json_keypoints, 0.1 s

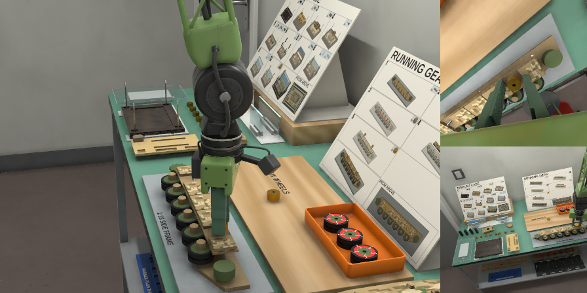R 802 -155 59, 0 0 -100, -40 -92 0, 35. Base. Camera 559 -1020 580, 25 89 -39, 96 -27 0
{"arm": {"points": [802.2, -155.2, 179.2, 812.5, -130.4, 59.1, 790.9, -180.5, 59.3]}, "base": [0.0, 0.0, 0.000]}

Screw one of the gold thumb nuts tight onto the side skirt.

{"arm": {"points": [802.3, -155.3, 179.4, 806.3, -146.6, 59.4, 797.1, -164.4, 59.4]}}
